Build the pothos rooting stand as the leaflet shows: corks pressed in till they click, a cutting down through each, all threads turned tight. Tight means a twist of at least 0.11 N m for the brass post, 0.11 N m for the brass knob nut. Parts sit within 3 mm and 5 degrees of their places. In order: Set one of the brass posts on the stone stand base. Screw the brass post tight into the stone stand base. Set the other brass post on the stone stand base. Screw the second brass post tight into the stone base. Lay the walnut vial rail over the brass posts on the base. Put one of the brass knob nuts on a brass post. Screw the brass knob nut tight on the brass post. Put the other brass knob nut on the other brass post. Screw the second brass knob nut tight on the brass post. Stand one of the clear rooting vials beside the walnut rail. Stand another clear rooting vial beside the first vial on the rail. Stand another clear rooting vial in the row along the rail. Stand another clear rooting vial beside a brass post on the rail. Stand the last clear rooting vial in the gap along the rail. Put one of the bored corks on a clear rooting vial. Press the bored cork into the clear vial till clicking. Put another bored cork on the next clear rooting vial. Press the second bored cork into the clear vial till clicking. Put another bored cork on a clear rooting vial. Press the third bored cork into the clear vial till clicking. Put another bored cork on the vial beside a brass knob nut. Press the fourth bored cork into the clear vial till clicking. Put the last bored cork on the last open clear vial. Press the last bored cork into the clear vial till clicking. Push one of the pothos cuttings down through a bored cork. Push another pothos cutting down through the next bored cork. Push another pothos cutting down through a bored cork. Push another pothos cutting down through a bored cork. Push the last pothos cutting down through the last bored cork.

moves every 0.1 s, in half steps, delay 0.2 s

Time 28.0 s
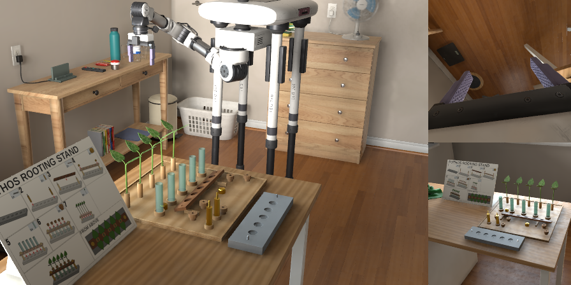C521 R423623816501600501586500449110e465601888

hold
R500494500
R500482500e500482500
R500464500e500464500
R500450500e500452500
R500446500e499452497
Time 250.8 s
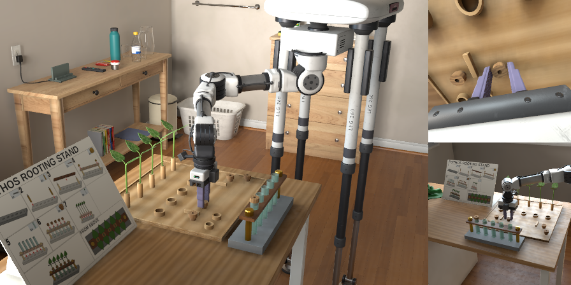C521 R501691610500600501536499593025e504617700

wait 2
R504486497
R508470493
R528448479
R549434463
R569426448e514460453
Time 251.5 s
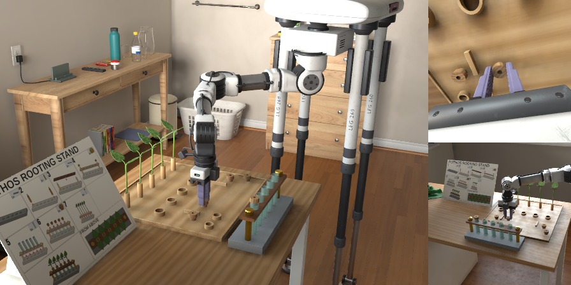C521 R502687609500600501536499593025e504615698

R577426442e520456442
R582426437e524462438
R583428436e530466432
R585430435e535464430
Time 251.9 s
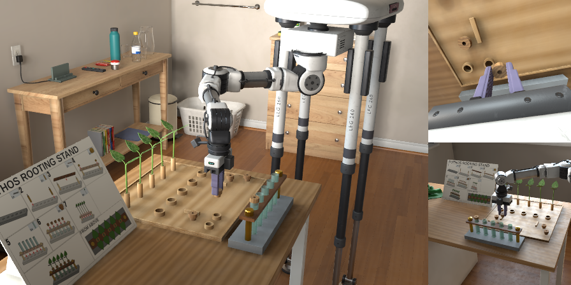C521 R518671597499600501536499593025e508607687

R583434436498500499500e539468428
R581442439e541476433
R571454445e539478444
R552476462
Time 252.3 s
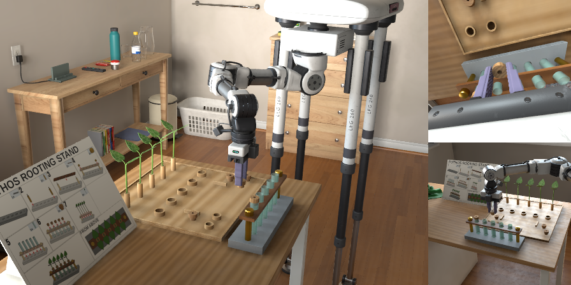C521 R532658586500600501536500593025e515601673

R531494476
R513504489
R505502496
hold
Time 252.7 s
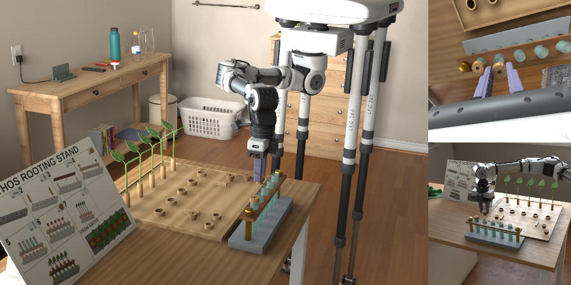C521 R542654579500600500536500593025e520599666

hold
R497516501
R496532500
R496540498
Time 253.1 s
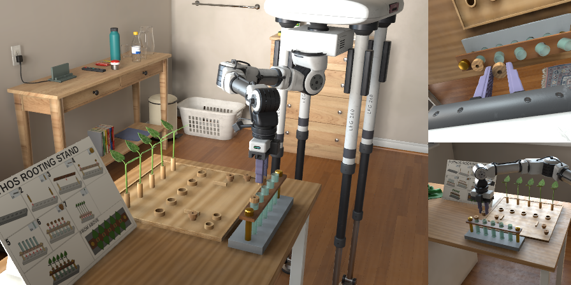C521 R542654578500600500536500593025e519600666

R498536499
R500532500
R500528500
R500516500
